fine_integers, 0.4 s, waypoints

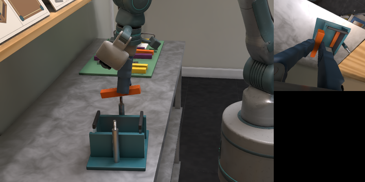R 339 476 162, 12 2 -99, -36 93 -3, 16. Base. Camera -118 1296 574, 41 -81 -41, -90 -44 -2
33864,47642,16247,-5575,29644,-63,1557,0,0,0

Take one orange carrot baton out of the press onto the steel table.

38117,37142,15625,-5231,29645,-222,2567,-4,0,2
